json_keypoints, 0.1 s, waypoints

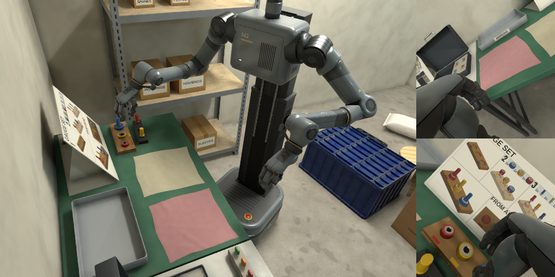R 519 -419 117, 6 -1 -100, 97 -22 6, 28, tips 17 24 124, 25 69 124, 6 69 124, -13 40 65. L 449 310 130, 1 0 -100, -98 21 -1, 56, tips 17 -11 124, 27 -82 125, 6 -83 125, -13 -40 67. Base. Camera 1216 589 915, -63 -47 -62, -63 77 5
{"right": {"points": [511.2, -417.9, 237.2, 495.3, -413.3, 116.0, 541.8, -423.8, 118.9], "thumb": [16.9, 24.4, 123.8], "index": [25.5, 68.6, 124.4], "middle": [5.6, 68.7, 124.5], "ring": [-13.1, 40.1, 65.5]}, "left": {"points": [448.0, 309.1, 250.1, 411.9, 317.4, 129.9, 485.8, 301.7, 130.4], "thumb": [17.3, -10.7, 123.7], "index": [26.8, -82.4, 124.8], "middle": [5.6, -83.1, 124.6], "ring": [-13.1, -40.3, 67.0]}, "base": [0.0, 0.0, 0.000]}

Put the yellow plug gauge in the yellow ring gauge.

{"right": {"points": [497.7, -341.2, 237.2, 482.0, -337.0, 116.0, 528.2, -346.6, 118.8], "thumb": [16.1, 23.5, 123.1], "index": [25.1, 68.6, 124.3], "middle": [5.6, 68.8, 124.4], "ring": [-13.3, 40.2, 65.8]}, "left": {"points": [447.5, 309.2, 250.7, 411.0, 316.9, 130.6, 485.2, 302.1, 130.9], "thumb": [17.2, -10.4, 124.1], "index": [26.7, -82.7, 124.8], "middle": [5.6, -83.3, 124.7], "ring": [-12.9, -40.3, 66.7]}, "base": [0.2, 0.0, 0.000]}
